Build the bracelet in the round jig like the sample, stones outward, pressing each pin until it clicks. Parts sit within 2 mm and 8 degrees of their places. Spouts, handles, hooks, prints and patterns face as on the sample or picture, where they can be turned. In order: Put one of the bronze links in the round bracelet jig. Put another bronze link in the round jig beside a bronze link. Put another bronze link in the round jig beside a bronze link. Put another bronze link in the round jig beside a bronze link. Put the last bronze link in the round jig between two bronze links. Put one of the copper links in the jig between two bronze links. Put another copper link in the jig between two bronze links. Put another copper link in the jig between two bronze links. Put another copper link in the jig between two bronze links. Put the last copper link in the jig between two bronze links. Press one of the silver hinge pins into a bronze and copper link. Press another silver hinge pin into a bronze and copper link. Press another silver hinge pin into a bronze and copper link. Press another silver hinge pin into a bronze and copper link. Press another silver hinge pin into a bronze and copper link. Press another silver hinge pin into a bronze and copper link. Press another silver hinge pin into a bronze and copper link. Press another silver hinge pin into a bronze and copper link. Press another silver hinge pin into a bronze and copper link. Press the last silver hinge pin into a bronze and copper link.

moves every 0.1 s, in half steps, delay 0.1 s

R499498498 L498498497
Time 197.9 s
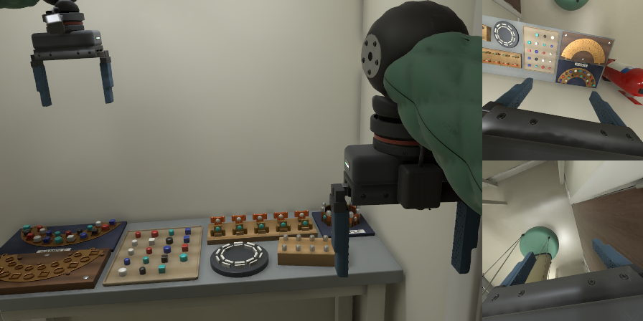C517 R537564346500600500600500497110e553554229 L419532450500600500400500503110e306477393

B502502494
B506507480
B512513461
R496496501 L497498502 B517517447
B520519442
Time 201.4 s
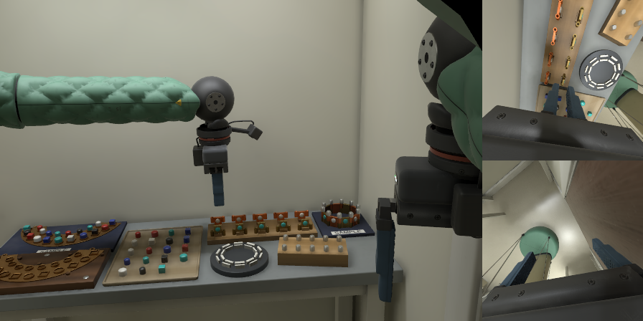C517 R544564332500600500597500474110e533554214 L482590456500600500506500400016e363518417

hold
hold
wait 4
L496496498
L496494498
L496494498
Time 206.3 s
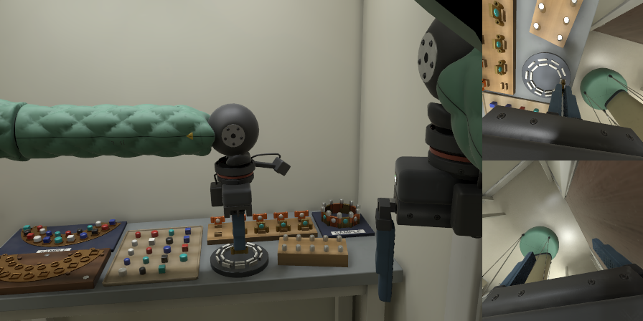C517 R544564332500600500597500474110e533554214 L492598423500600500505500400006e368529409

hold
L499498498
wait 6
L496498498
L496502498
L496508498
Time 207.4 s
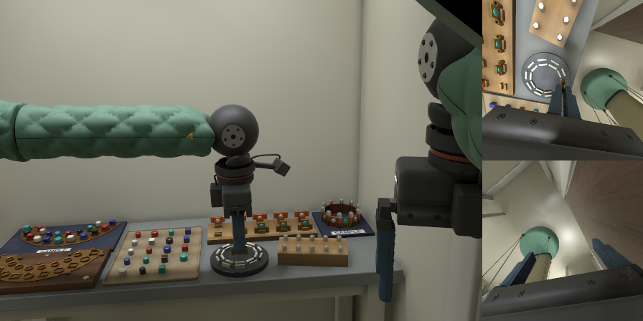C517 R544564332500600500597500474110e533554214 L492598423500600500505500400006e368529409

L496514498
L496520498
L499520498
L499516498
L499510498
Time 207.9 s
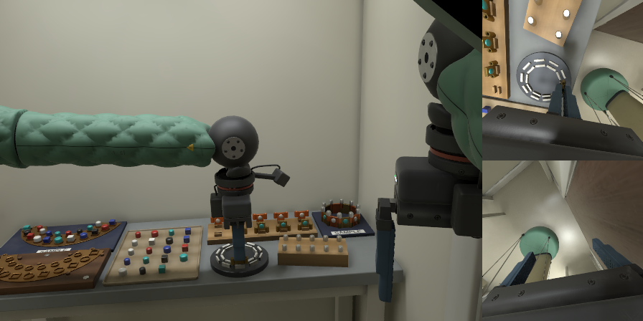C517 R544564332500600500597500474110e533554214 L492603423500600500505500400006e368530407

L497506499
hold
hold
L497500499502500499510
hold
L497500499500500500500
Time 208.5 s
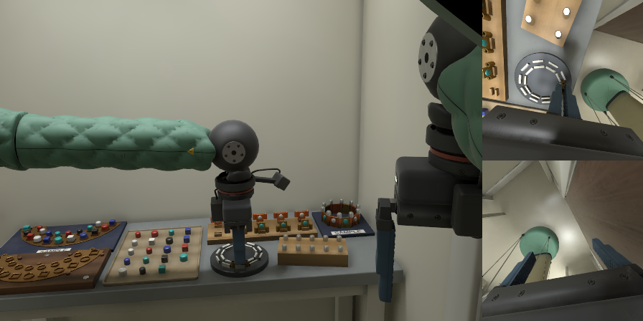C517 R544564331500600500597500474110e533554214 L492604423500600500505500400007e368531407

L499496498
hold
hold
hold
L497488499
L498478501
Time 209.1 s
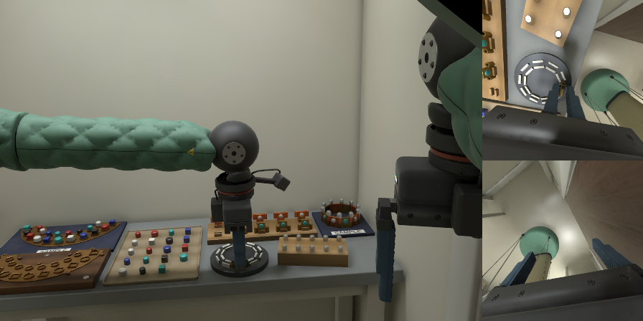C517 R544564332500600500597500474110e533554214 L492605423500600500505500400016e368531407

L498468511
L498466525
L497474554e510484512
L496486579
L496494593
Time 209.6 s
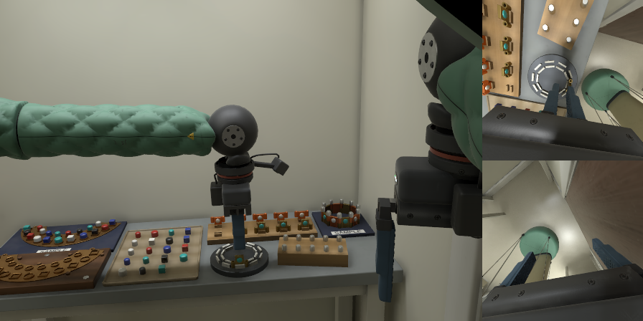C517 R544564332500600500597500474110e533554214 L492598429500600500505500400016e368528409

L500494598
L499496587
L497498569
L496502548
L495506529
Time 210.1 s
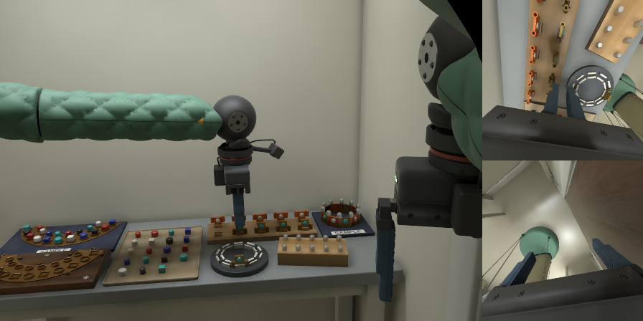C517 R544564332500600500597500474110e533554214 L492598453500600500505500400016e374521414

L496504512
L498500504
hold
hold
hold
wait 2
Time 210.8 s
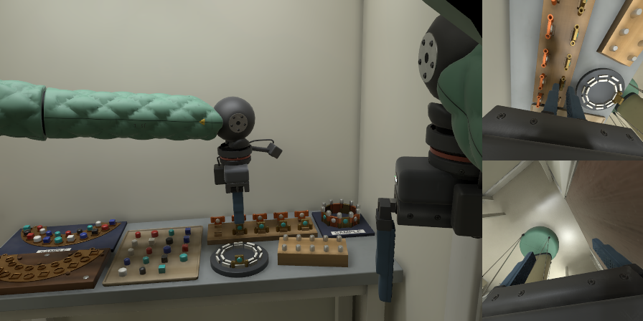C517 R544564332500600500597500474110e533554214 L492600456500600500505500400016e374521414

L499502498
L499508498
L499516498
L499520498
L498516497
L496508498
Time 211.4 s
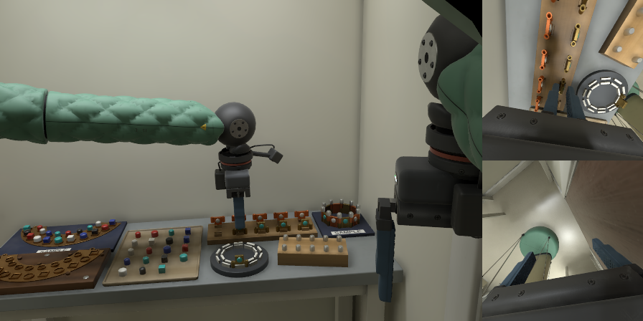C517 R544564332500600500597500474110e533554214 L492603456500600500505500400016e375522413

hold
L497498499
L499496498500500500484
hold
hold
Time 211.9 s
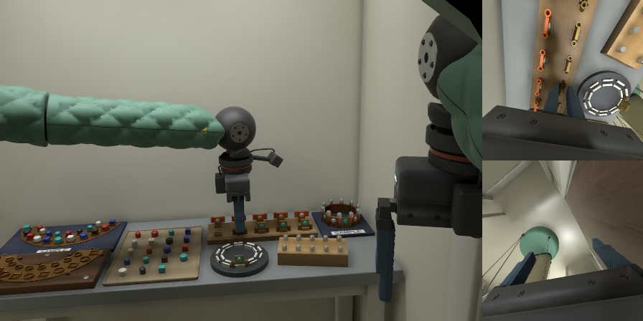C517 R544564332500600500597500474110e533554214 L492604456500600500505500400016e376523413

hold
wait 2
L497486499
L498474497500498500500
L499460491500488500500
L504454481500474500500e502506496
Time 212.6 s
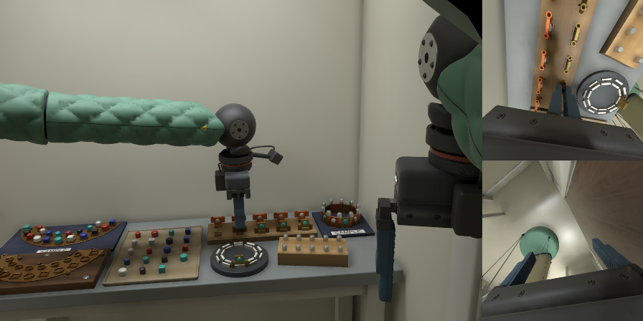C517 R544564332500600500597500474110e533554214 L492602456500600500505500400006e375522414

L513462461502446499500
L520480439500420500500
L522492428500404500500
L525496424500398500500
L522498431500402500500e525558443
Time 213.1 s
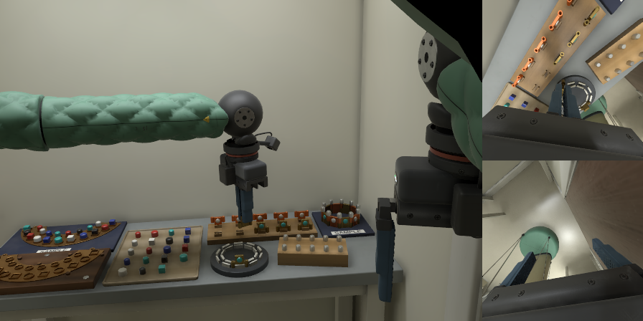C517 R544564331500600500597500474110e533554214 L497595443500600500563500423006e376532406

L520498439500414500500
L513504454500434500500
L506510472500458500500
L503510486500478500500
L500504493
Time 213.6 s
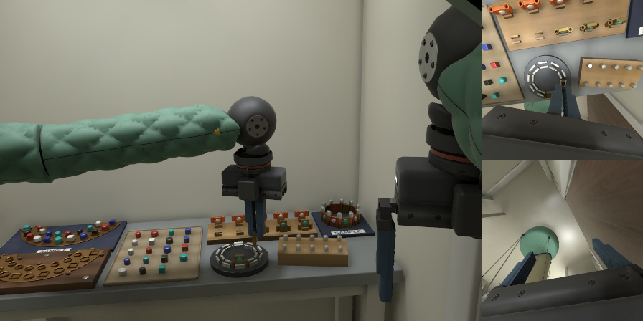C517 R544564331500600500597500474110e533554214 L501597431500600500596500472006e379541396

L499500498
hold
hold
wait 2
L496498498
L496502498
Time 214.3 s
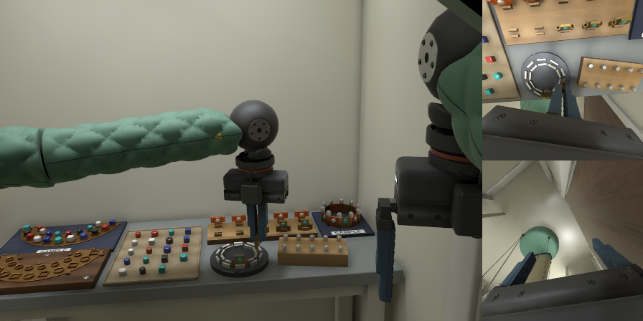C517 R544564332500600500597500474110e533554214 L501598430500600500596500473006e380541396

L496510498
L497514499
L499518498
L499520498
L498518497502500499500
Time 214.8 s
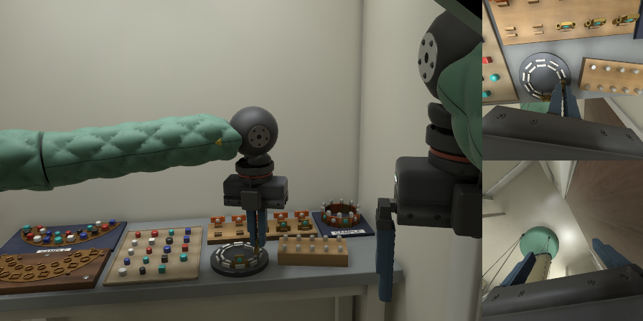C517 R544564332500600500597500474110e533554214 L501601430500600500596500473005e380542395

L496512498
L497504499
L497502499
hold
hold
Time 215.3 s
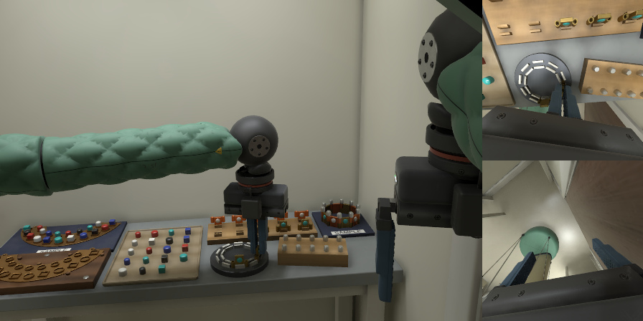C517 R544564332500600500597500474110e533554214 L501604430500600501596500473006e380543394

L496498498500500500510
hold
hold
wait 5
L499488498
L498476501500504500500
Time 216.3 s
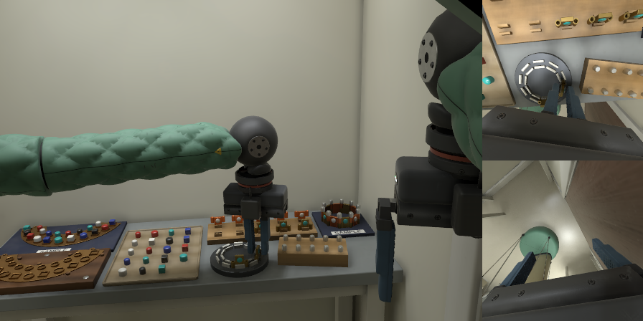C517 R544564332500600500597500474110e533554214 L501605430500600500596500473016e380543394

L500466512500516500500
L502466525500534500500
L503474546500564500500
L504486562500588500500e521444551
L505494571500598500500e527442549
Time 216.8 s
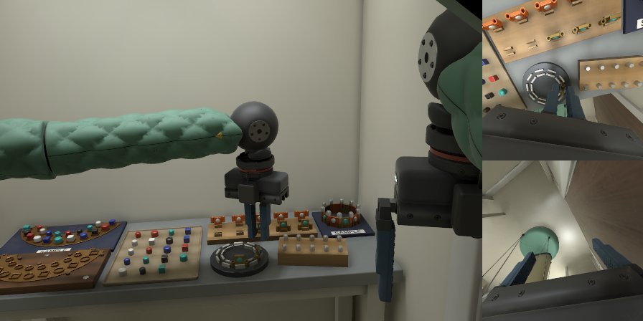C517 R544564331500600500597500474110e533554214 L502598436500600500586500449016e380536401

L505496571500600500500e529442545
L503494567500594500500e531446540
L503496556499580498500
L501502538499556498500
L500504522500534500500
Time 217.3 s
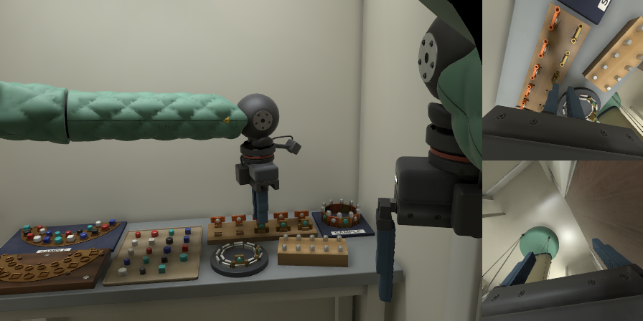C517 R544564332500600500597500474110e533554214 L503598453500600500521500402016e385522412

L498504508502516499500
L499500503502506499500
hold
hold
hold
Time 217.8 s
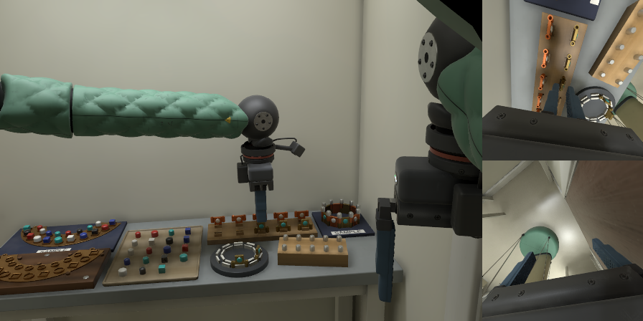C517 R544564332500600500597500474110e533554214 L504600457500600500504500400016e387520413

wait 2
L498502497
L498508497500498500500
L499516498
L497518499
L499514498
L499508498
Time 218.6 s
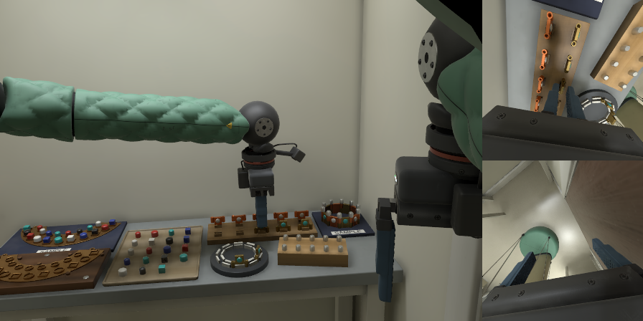C517 R544564332500600500597500474110e533554214 L504603456500600500505500400016e388521412

hold
hold
L496496498500500500484
hold
hold
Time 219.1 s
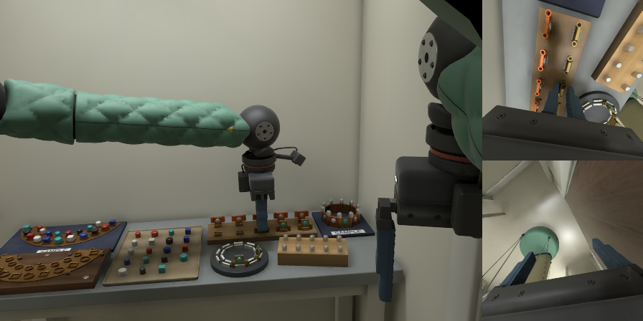C517 R544564332500600500597500474110e533554214 L504605456500600500505500400006e388522412

hold
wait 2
L497486499
L497474499500496500500
L497460495500482500500
L495456489499462498500
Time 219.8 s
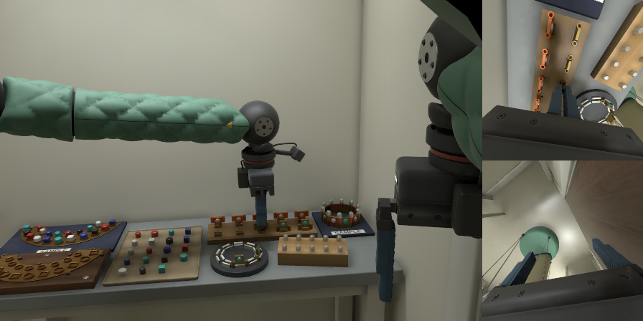C517 R544564332500600500597500474110e533554214 L503602456500600500508500400006e387521413

L492464484499434498500
L489478479500410500500e496532476
L486490475500398500500e500544467
L485496474500390500500e501548461
L486498475501390502500e503544460
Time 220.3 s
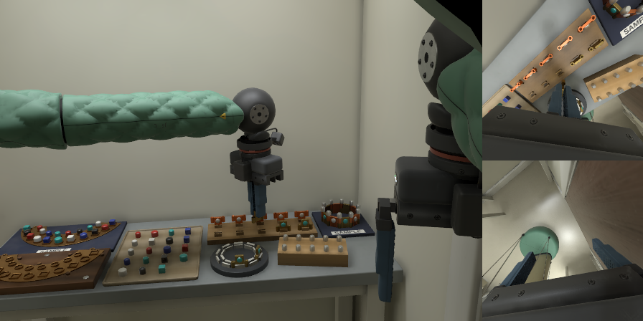C517 R544564332500600500597500474110e533554214 L502595452500600500571500430006e383527409

L488498474501388502500e508546457
L489498476500390500500e508548454
L486498475500388500500
L488498474500392500500
L488498474500392500500
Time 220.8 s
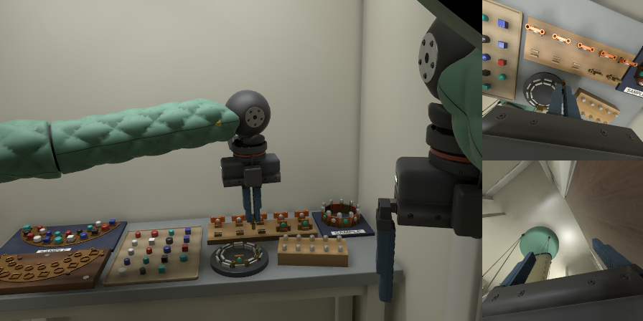C517 R544564332500600500597500474110e533554214 L499595446500600500597500523006e382540398

L489498479500406500500e505518478
L489500483501420502500e492492510
L492504488500444500500e489478527
L495508492500464500500e494482523
L495506496500482500500e502488513
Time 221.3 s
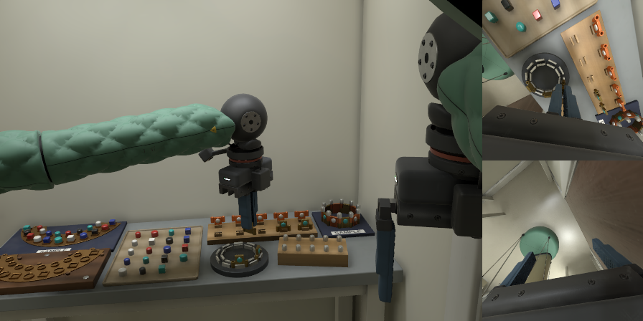C517 R544564332500600500597500474110e533554214 L497597441500600500560500580006e380543394

L498504497
L498500497499498498500
hold
hold
hold
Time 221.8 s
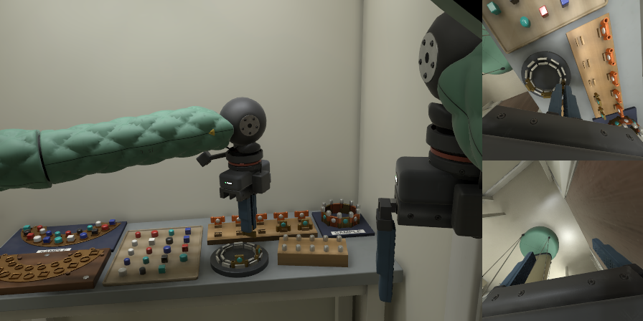C517 R544564331500600500597500474110e533554214 L497598441500600500555500584006e379543395

hold
L498498501
L498502501
L499508498
L498514497
L496520498
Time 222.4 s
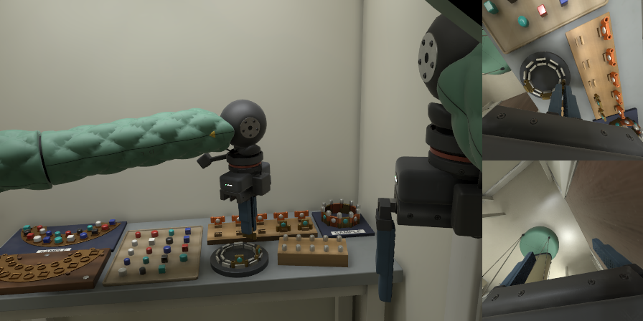C517 R544564332500600500597500474110e533554214 L497599441500600500555500584006e379543395

L497520499
L497516499
L499512498
hold
L499502498
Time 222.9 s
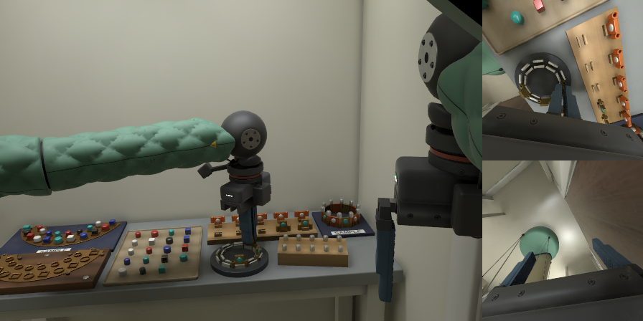C517 R544564332500600500597500474110e533554214 L497605441500600500555500584006e380544393

hold
hold
L497498499500500500510
hold
hold
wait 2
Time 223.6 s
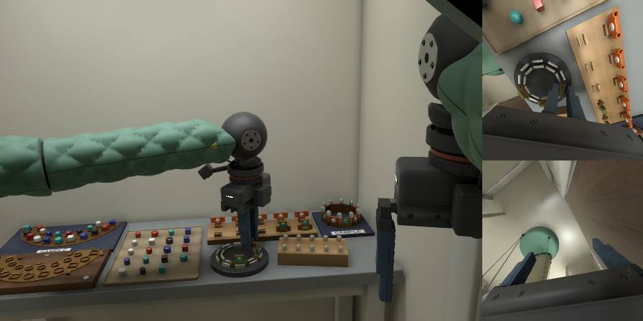C517 R544564332500600500597500474110e533554214 L497605441500600500555500584016e380544393

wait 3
L497488499
L500478500500498500500
L510466508500488500500
L524464518500476500500
L543474537500458500500
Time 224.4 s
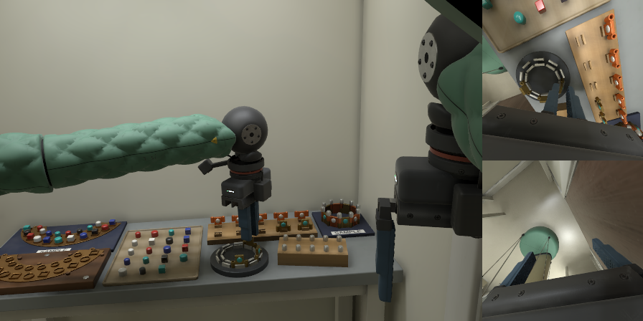C517 R544564332500600500597500474110e533554214 L498601442500600500552500585016e381543394

L559486550502442499500
L564494554502438499500
L557496547500444500500
L540500536500458500500
L523504521502472499500
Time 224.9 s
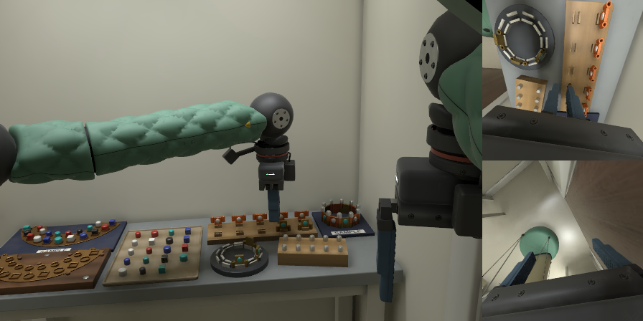C517 R544564332500600500597500474110e533554214 L513598455500600499505501600016e403538394

L509504511503486501500
hold
L498498501
hold
hold
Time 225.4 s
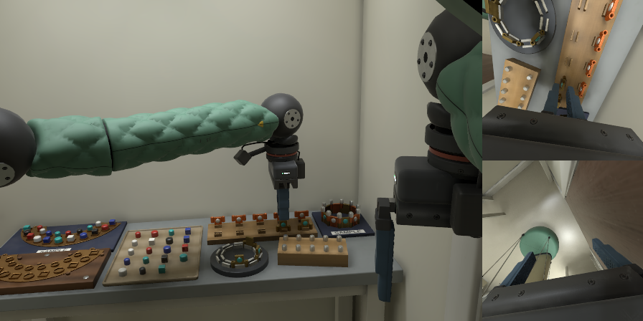C517 R544564332500600500597500474110e533554214 L515600457500600500496500600016e406537393

hold
hold
hold
L496502498
L495508496499498498500
L495514496
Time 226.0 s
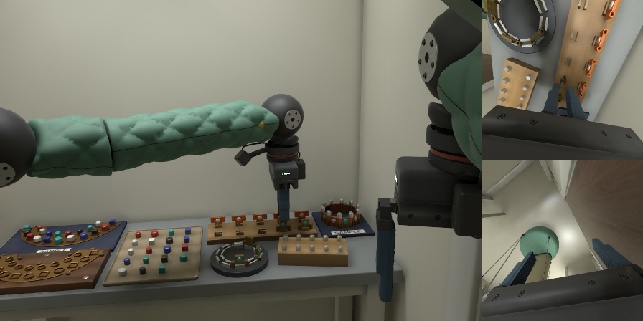C517 R544564332500600500597500474110e533554214 L515600457500600500496500600016e406537393

L496518498
L497514499
L499506498
L499500498
hold
